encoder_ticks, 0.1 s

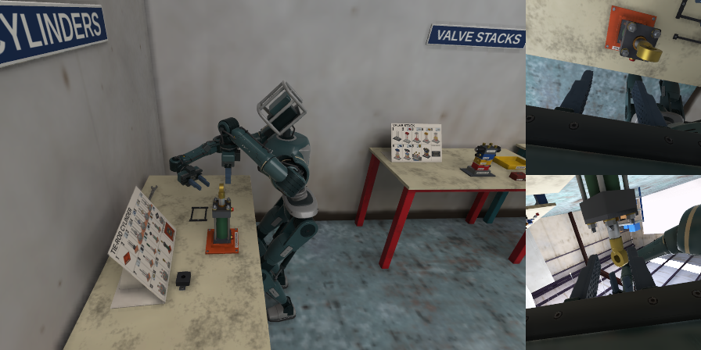R joints 87 -6 -93 40 -9 85 87, 441 179 257, -65 74 -16, -75 -66 0, 37. L joints 154 65 -115 106 125 -115 -141, 330 334 388, 1 -1 -100, -6 -100 1, 53. Torso joints 352. Base. Camera 358 1361 967, -14 -86 -48, -99 13 5
3038,1981,995,2507,1942,3011,3039,37,3804,2789,737,3249,3466,739,443,53,352,0,0,2048

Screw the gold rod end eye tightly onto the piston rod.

3038,1981,996,2503,1942,3017,3039,37,3821,2785,719,3245,3469,738,436,53,352,0,0,2048
